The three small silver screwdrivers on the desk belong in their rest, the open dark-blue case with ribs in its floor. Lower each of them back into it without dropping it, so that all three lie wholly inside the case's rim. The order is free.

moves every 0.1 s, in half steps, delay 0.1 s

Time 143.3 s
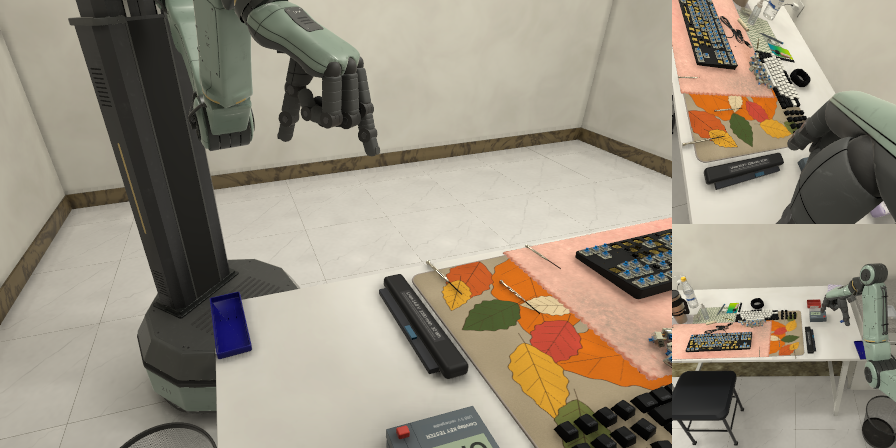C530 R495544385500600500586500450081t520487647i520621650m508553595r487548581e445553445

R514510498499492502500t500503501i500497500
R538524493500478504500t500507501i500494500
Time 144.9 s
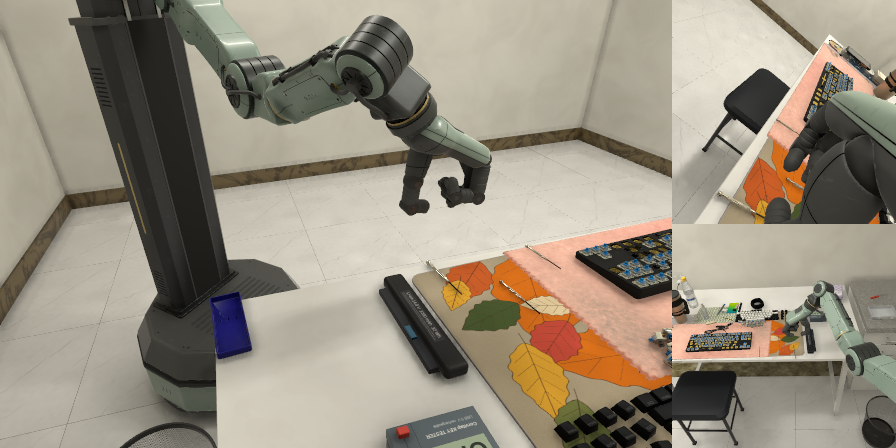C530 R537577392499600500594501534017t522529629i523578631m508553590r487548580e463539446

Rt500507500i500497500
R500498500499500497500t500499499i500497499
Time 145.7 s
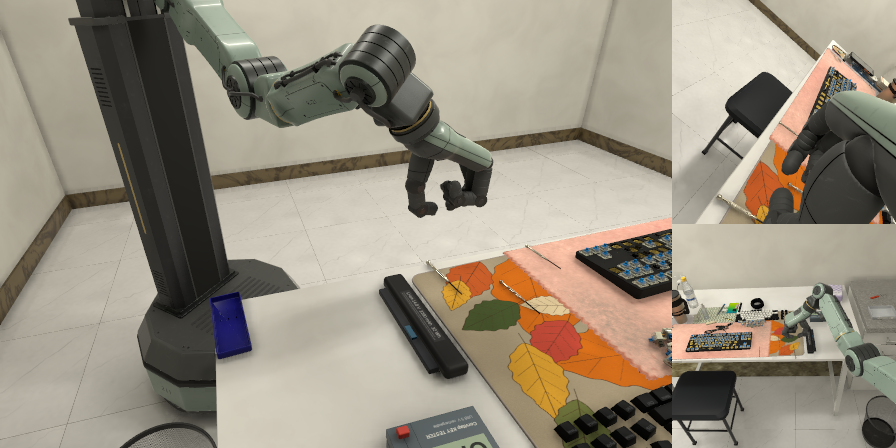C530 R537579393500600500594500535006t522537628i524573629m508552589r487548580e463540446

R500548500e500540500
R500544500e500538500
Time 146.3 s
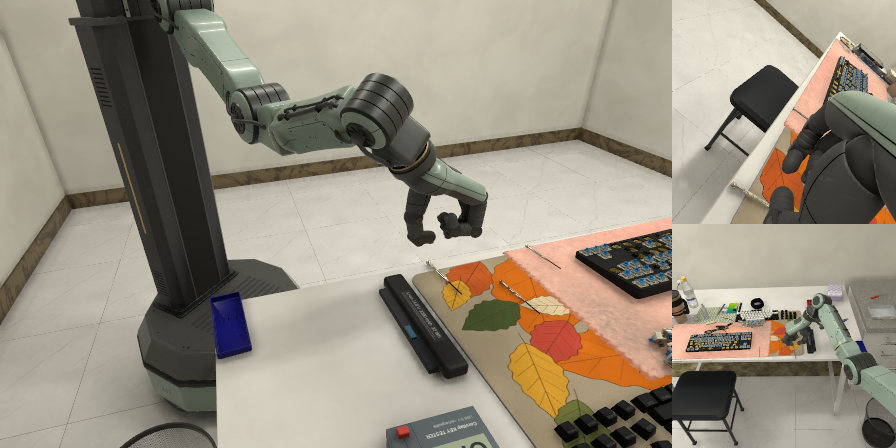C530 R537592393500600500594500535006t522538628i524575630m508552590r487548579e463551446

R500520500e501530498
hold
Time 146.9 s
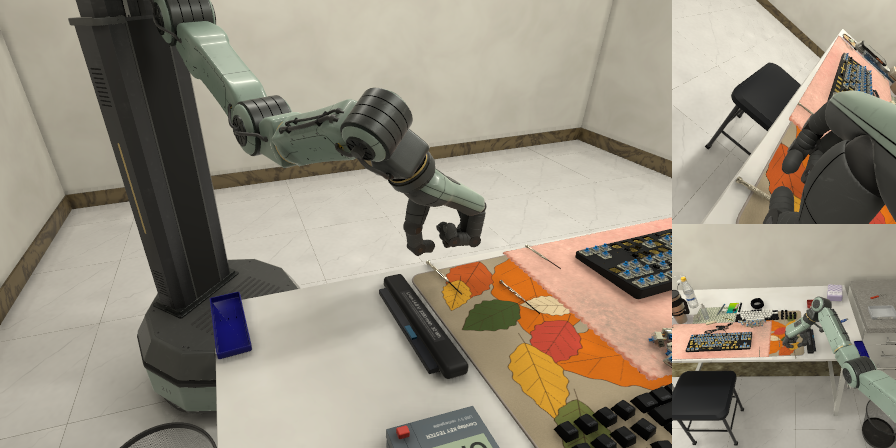C530 R537595393500600500594500535006t522538628i524575630m508552590r487548579e463557446

R502516501
R504530500
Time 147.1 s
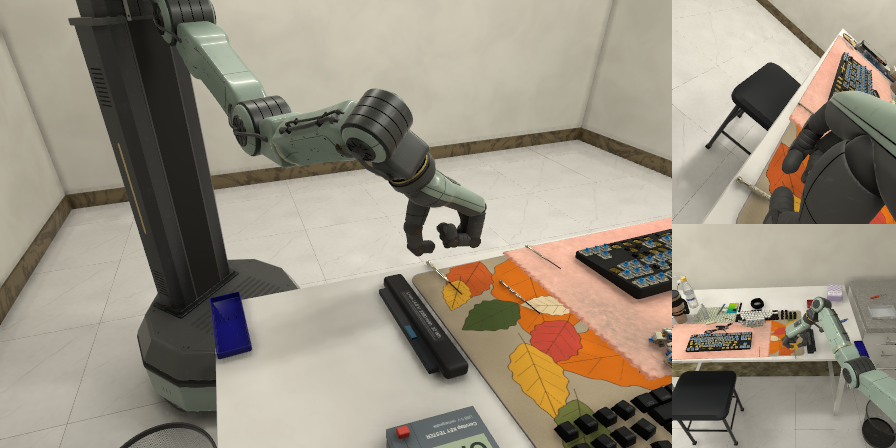C530 R538596393500600500594500535006t522538628i524575630m508552590r487548579e463557446

R504540500r500500501
R505540498
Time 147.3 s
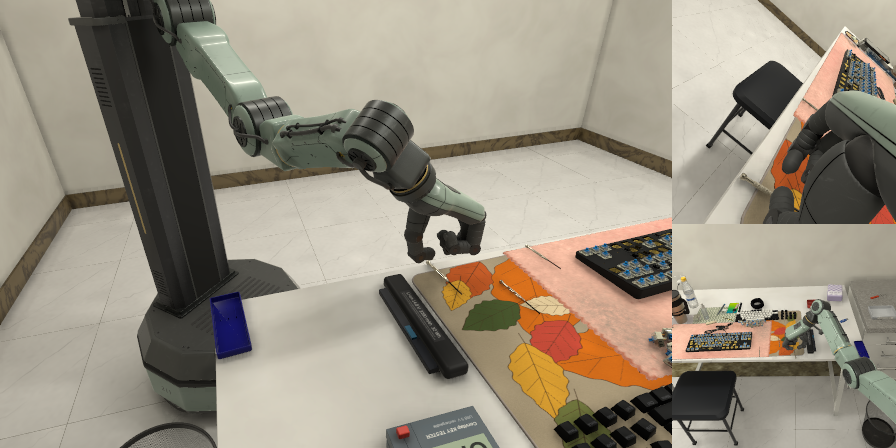C530 R538600393500600500594500535006t522538628i524575630m508552590r487548579e463557447

R503536499
R501526498
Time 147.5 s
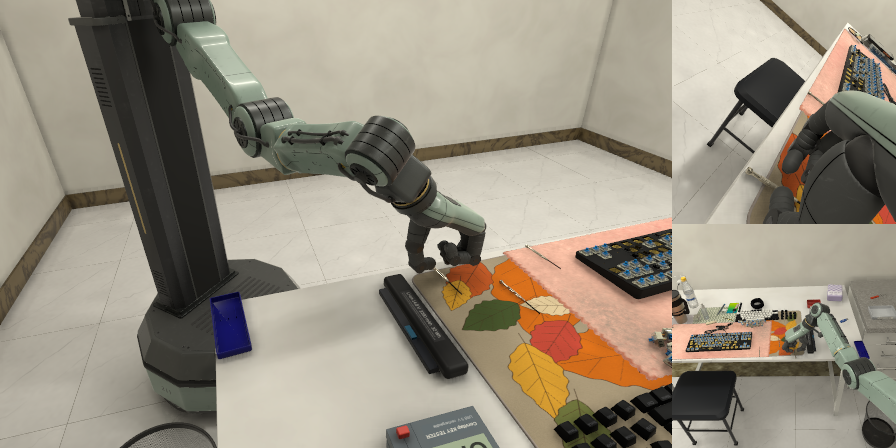C530 R539605393500600500594500535006t522538628i524575630m508552590r487548580e463558447

R500518500
R500512500
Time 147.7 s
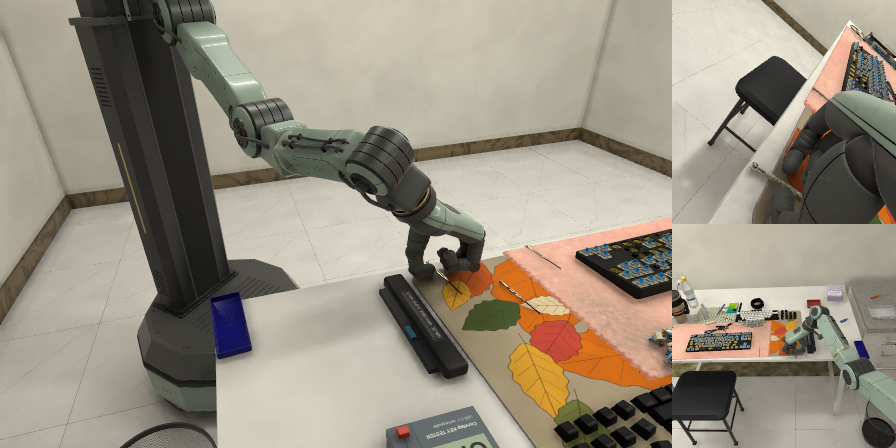C530 R539607392500600500594500535006t522538628i524575630m508552590r487548580e463558447

hold
Ri499500501
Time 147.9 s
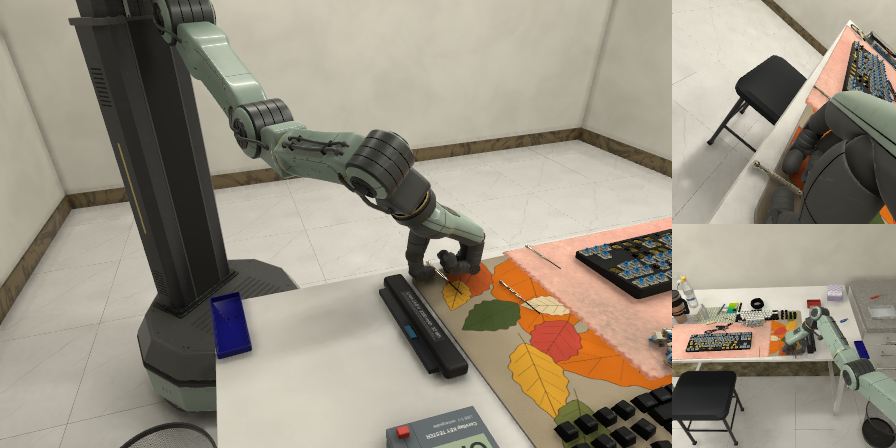C530 R539608392500600500594500535006t522538628i524574630m508552590r487548580e463558447

Rt500501500i500499500m500500499r500500499
Rt500504499i500496499m500500497r500500497
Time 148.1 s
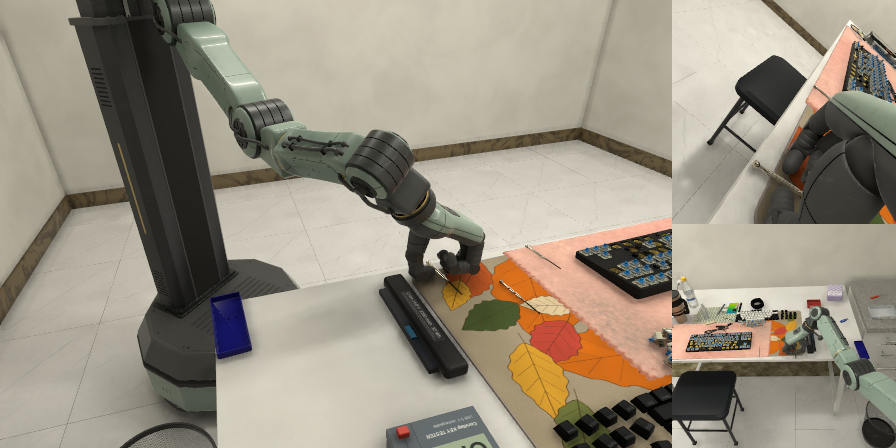C530 R539608393500600500594500535006t522538628i524574630m508552590r487548580e463558447

Rt501507497i501494498m500499496r500500496
Rt501506498m500500496r500500496
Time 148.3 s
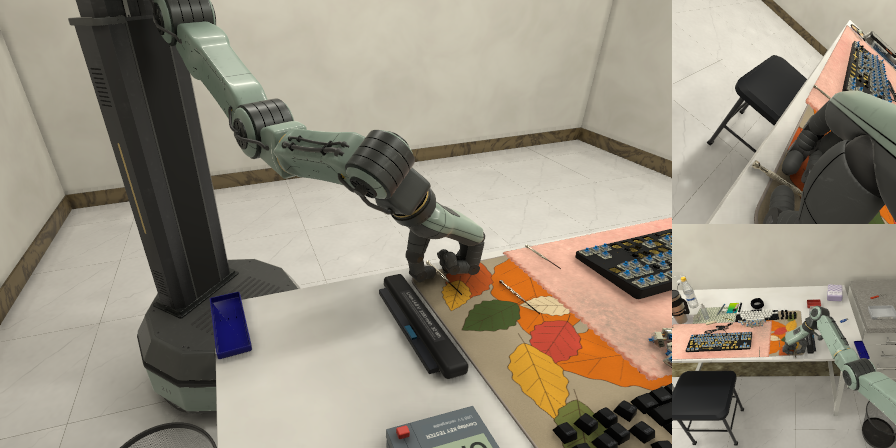C530 R539608392500600500594500535003t522540628i524572629m508552588r487548578e463559447

R500502500i500498500m500500496r500500496
Rt500502500i500499500m500500496r500500497
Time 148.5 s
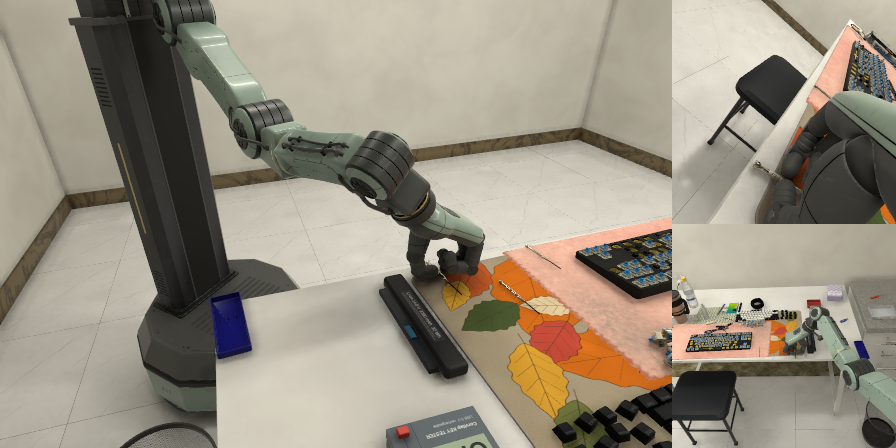C530 R539608393500600500594500535000t523544626i525569628m508552585r487548576e463559447

Ri500498500m500500496r500500497
Rt499502500i500498500m500500496r500501497
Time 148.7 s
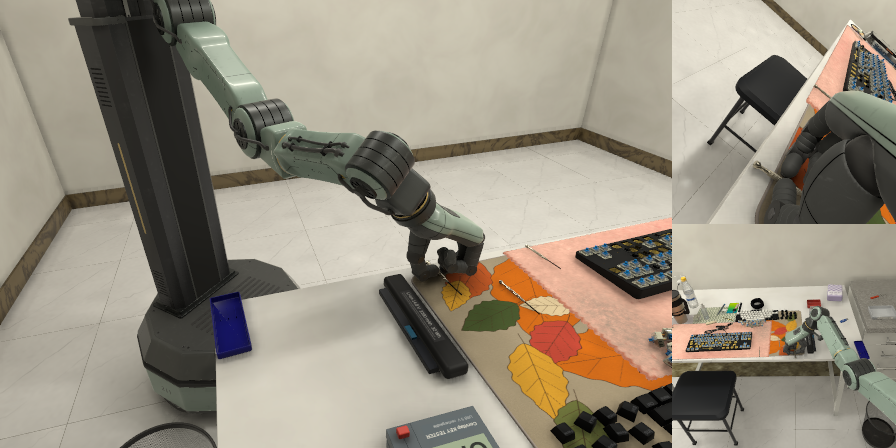C530 R539608392500600500594500535000t523545626i525568628m508552583r487548574e463559447

Rt500502500i500498500m500500496r500501497
Rt500503500i500498500m500500497r500501497
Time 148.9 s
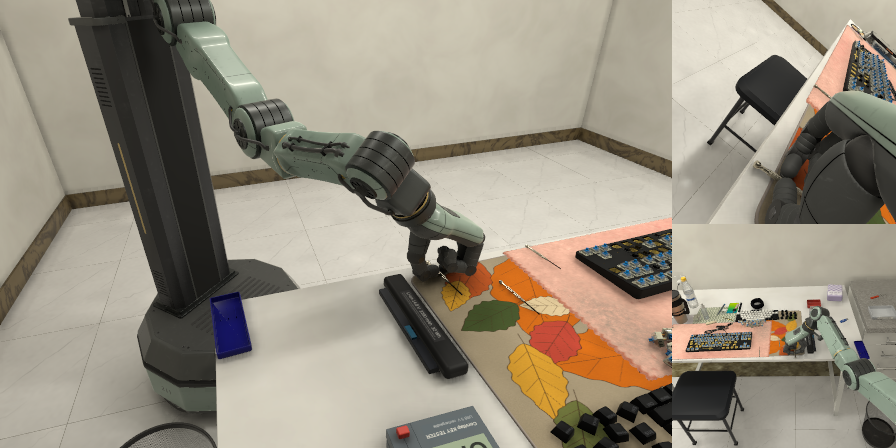C530 R539608392500600500594500535000t523546626i525567628m508552580r487549571e463559447

Ri500498500m500501497r500501497
R500496500i500497500
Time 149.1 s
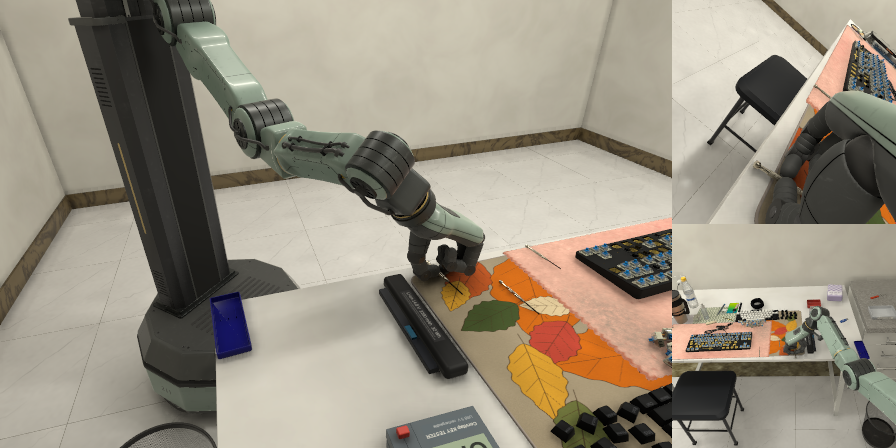C530 R539608392500600500594500535000t523547627i525567628m508552578r487550570e463559447

R500488500t500503499m500502498r500501498
R500482500r500502499
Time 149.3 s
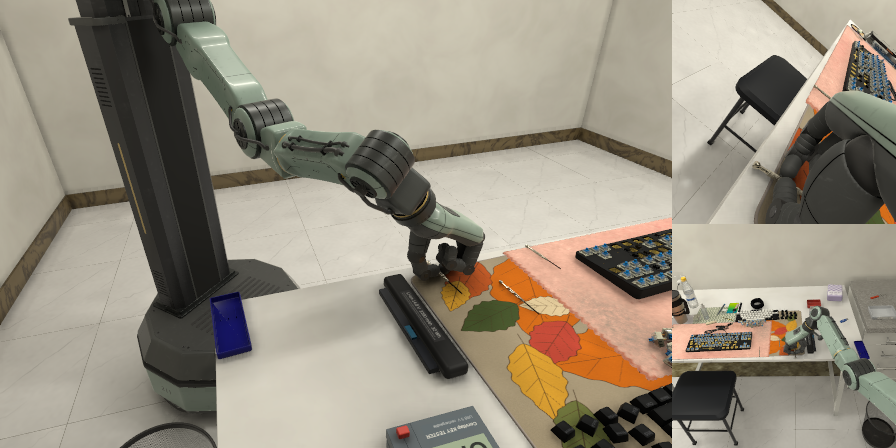C530 R539608393500600500594500535000t523547627i525566629m508553576r487550568e463559447

R500478500t500504499i501496499
R500474500
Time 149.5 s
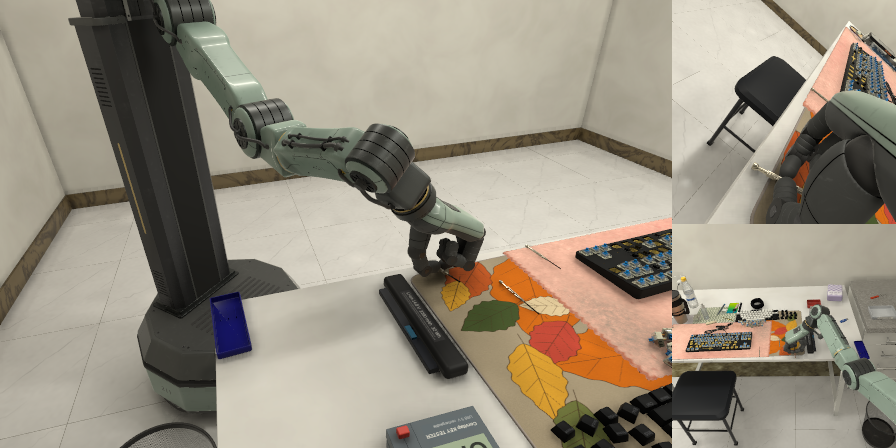C530 R538606392500600500594500535000t523547627i525566629m508554576r486552567e463558447

R500468500
R500476500t500504499i500495498
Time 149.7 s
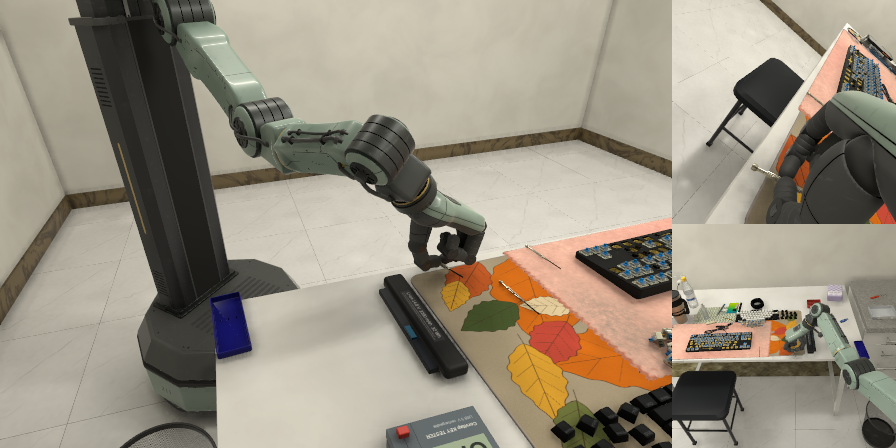C530 R538602392500600500594500535000t523547627i525566630m508554576r486552567e463558447

hold
hold
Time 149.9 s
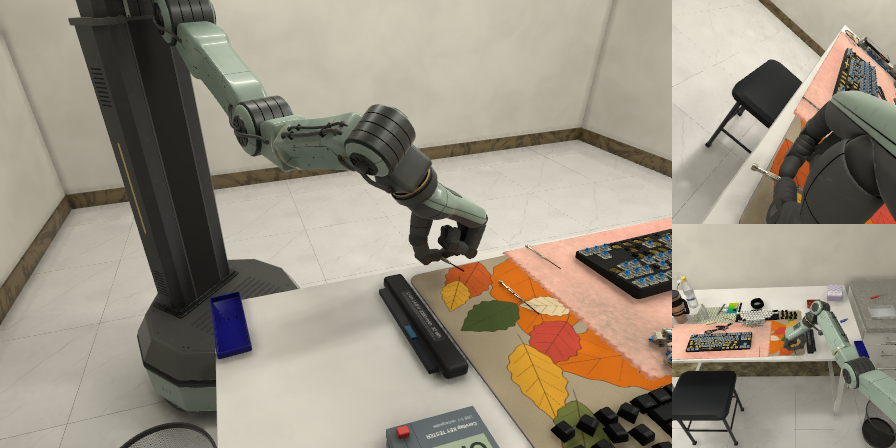C530 R539600392500600500594500535000t523547628i525566630m508554576r486552567e463557447

hold
R488484498
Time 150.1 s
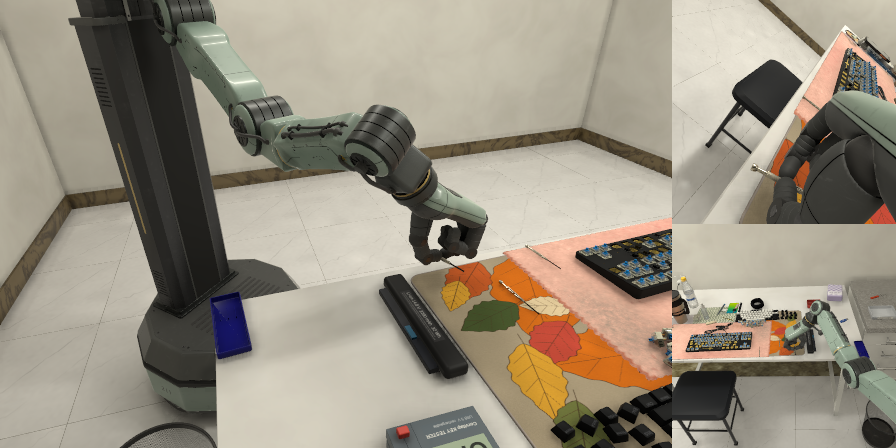C530 R539600392500600500594500535000t522548628i525566630m508554576r486552567e463557447

R471468494
R455466488500502500500
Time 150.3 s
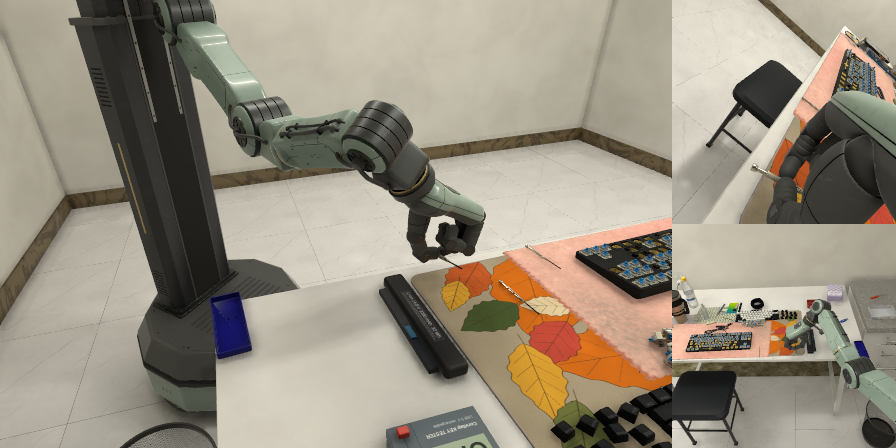C530 R537598392500600500594500535000t522548628i525566630m508554576r486552567e463557446

R441472483
R428480478501502498500
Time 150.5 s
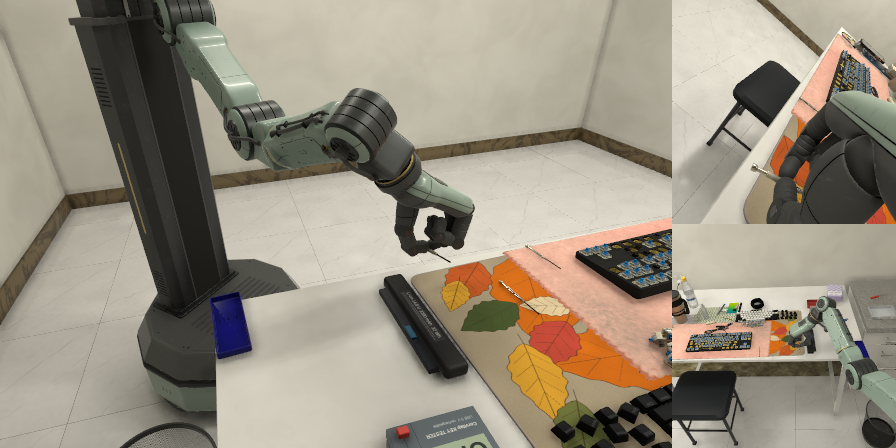C530 R531594390501600499594500534000t522548628i525566630m508554576r486552567e460559446

R417488477501504498500
R409494475
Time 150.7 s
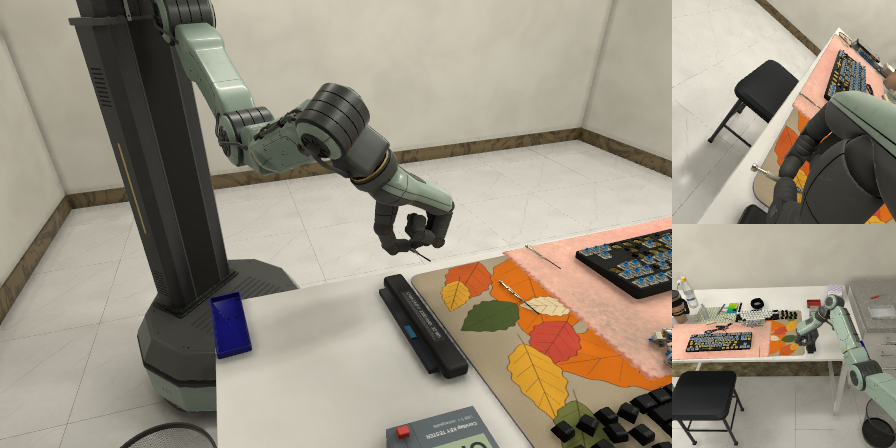C530 R523592388502600499594499534000t522548628i525566630m508554576r486552567e456561444

R403498474500502500500
R403500474500504500500
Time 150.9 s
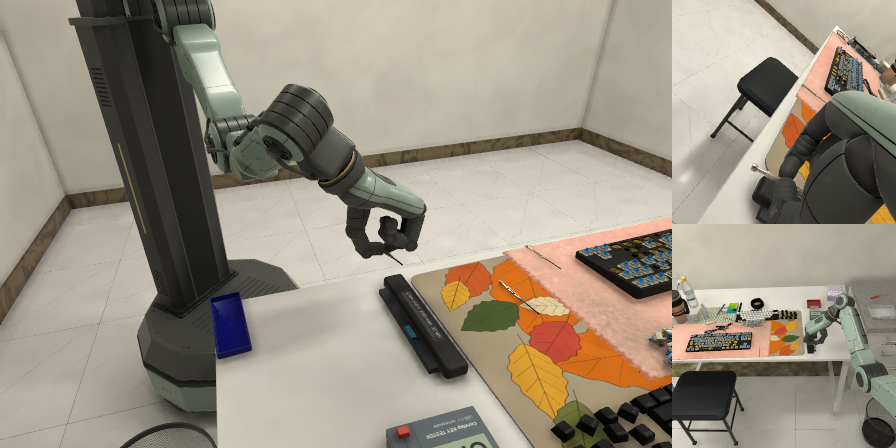C530 R512592385502600499595498532000t522548628i525566630m508554576r486552567e450564443

R403500474500504500500
R404500472501502498500
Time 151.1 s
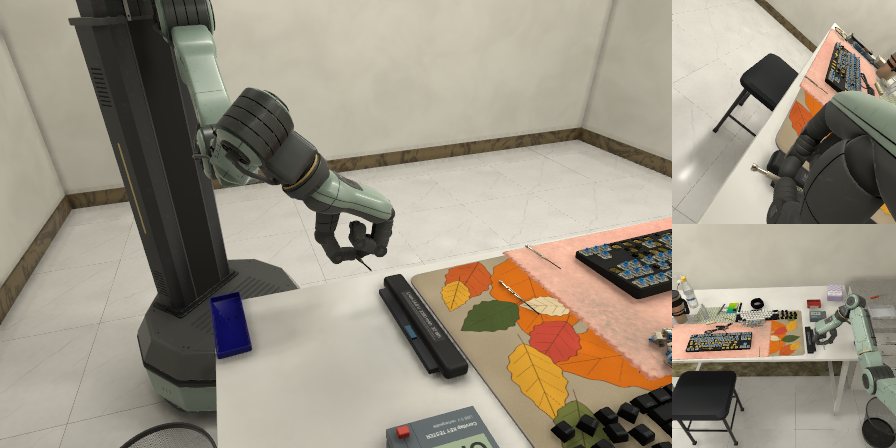C530 R501592382503600499595498531000t522548628i525566630m508554576r486552567e444567442

R404500472499502497500
R403502474497502496500
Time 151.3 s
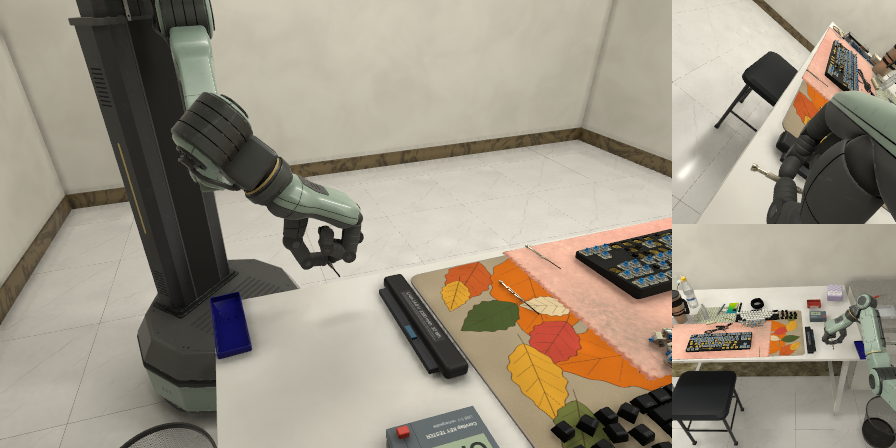C530 R490592379504600499595497530000t522548628i525566630m508554576r486552567e438569441

R403502474497502494500
R408504477496504491500
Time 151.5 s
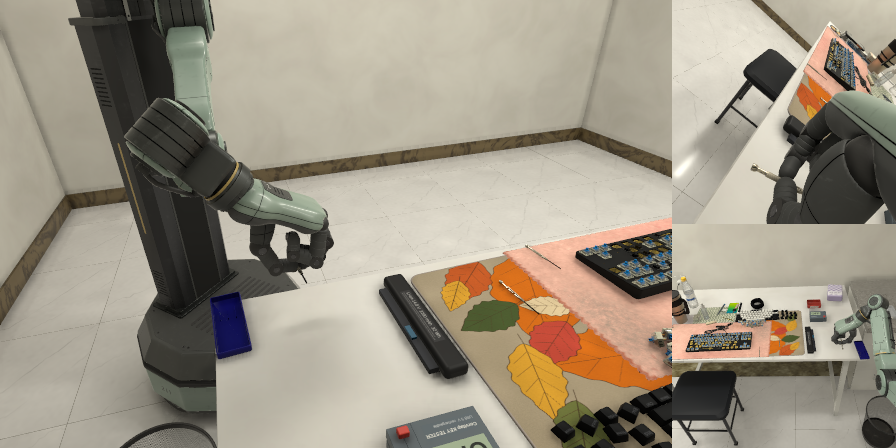C530 R479592376506600497595495529000t522548628i525566630m508554576r486552567e432570440

R418508480494504490500
R431512482
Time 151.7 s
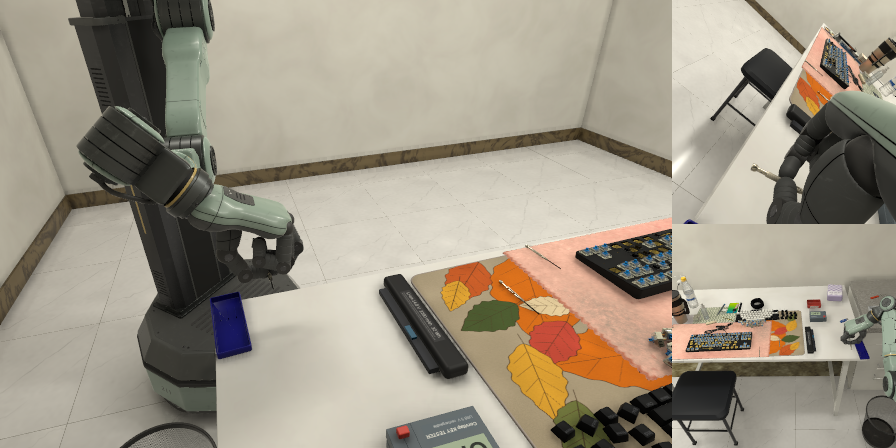C530 R469593373510599495596492528000t522548628i525566630m508554576r486552567e425572440

R441512483496502498500
R453514487498502499500
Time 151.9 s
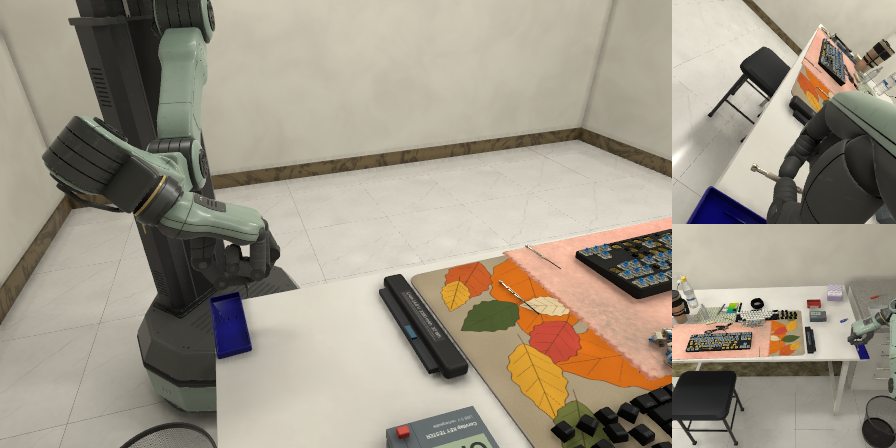C530 R462594371512599494596490527000t522548628i525566630m508554576r486552567e420573440

R464512490
R480506494i501495496
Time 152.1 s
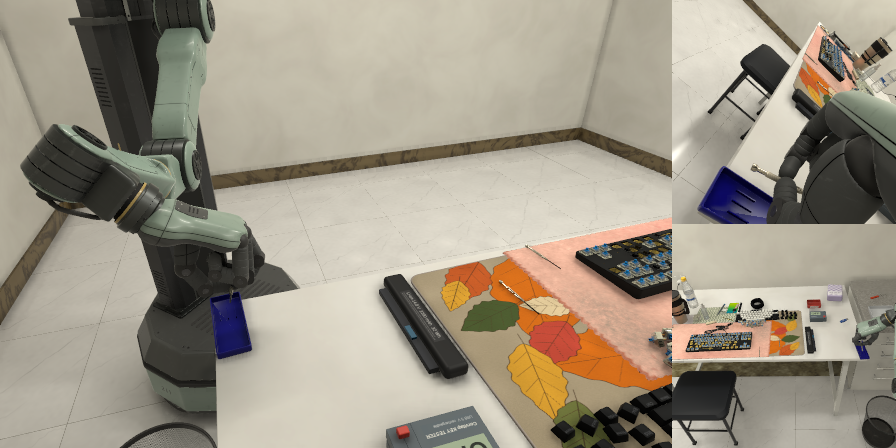C530 R457595370513599493596490527000t522548628i525566630m508554576r486552567e417573440

R494502499
hold
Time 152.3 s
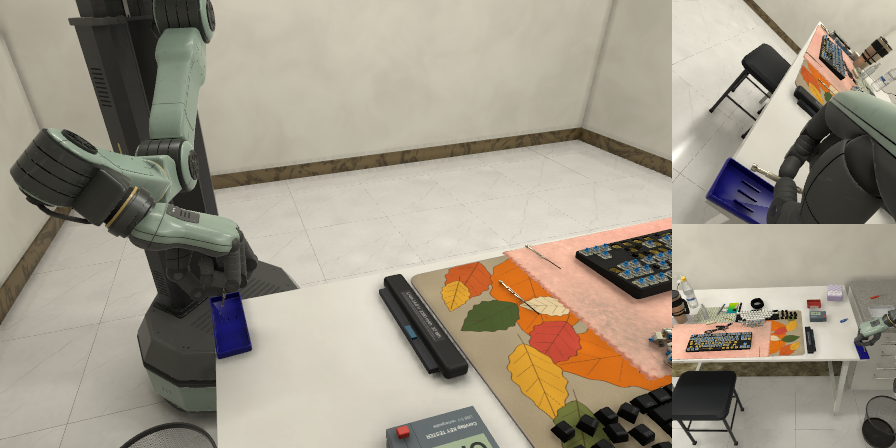C530 R456596369512599493596490527000t522548628i525566630m508554576r486552567e416573440

hold
R500514500503500506500
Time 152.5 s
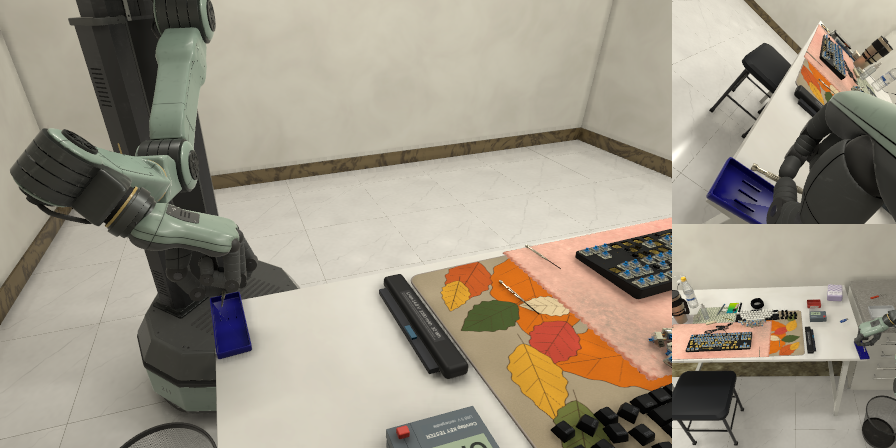C530 R456596369512599493596490527000t522548628i525566630m508554576r486552567e416573440

R500530500506500510500
R503536499507500508500
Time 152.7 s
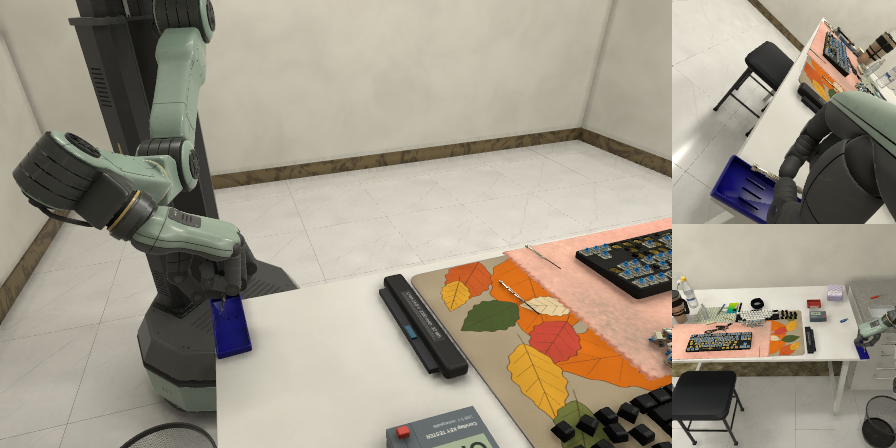C530 R455598369509599495596492527000t522548628i525566630m508554576r486552567e416573439

R503534499505500507500
R500524500
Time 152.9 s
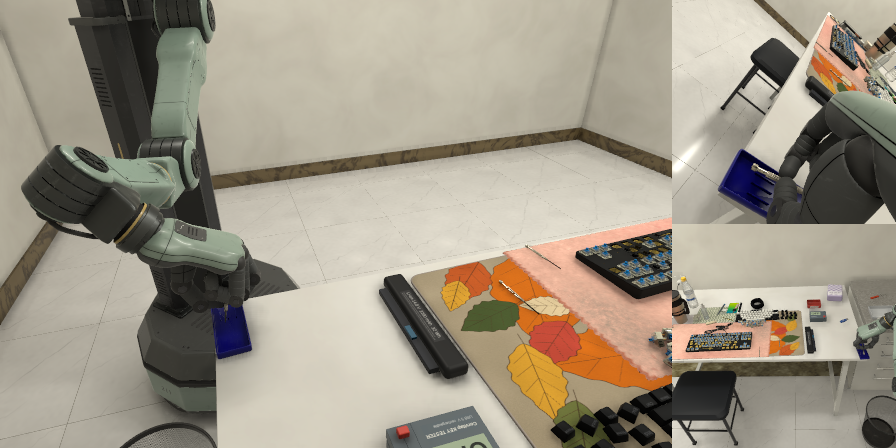C530 R455603369506600497596494527000t522548628i525566630m508554576r486552567e417572439

R499516502
R499510502
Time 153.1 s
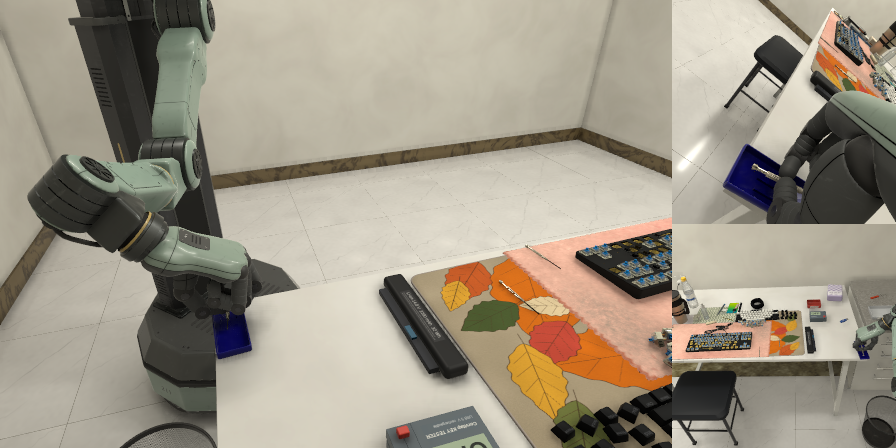C530 R455605369505600498596496526000t522548628i525566630m508554576r486552567e417572439

R500504500t501503499i501496497
Rt500501500i500499499
